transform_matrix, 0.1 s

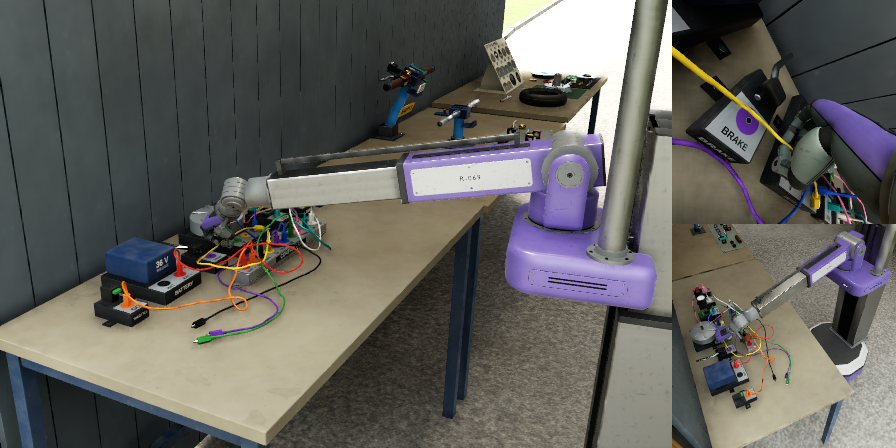R 904 -66 34, -10 -41 -91, 97 -24 0, 0, tips 17 38 104, 19 55 103, 6 36 87, -9 32 78, -18 32 70. Base. Camera 87 1556 805, 27 -89 -37, -95 -30 1
matrix: 0.217 0.971 -0.103 0.904 0.882 -0.240 -0.406 -0.066 -0.419 -0.003 -0.908 0.034; gripper: 0.000; thumb: 0.017 0.038 0.104; index: 0.019 0.055 0.103; middle: 0.006 0.036 0.087; ring: -0.009 0.032 0.078; little: -0.018 0.032 0.070
base: 0.000 0.000 0.000

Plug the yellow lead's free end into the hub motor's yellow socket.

gripper: 0.001; thumb: 0.017 0.041 0.104; index: 0.020 0.052 0.102; ring: -0.008 0.031 0.077
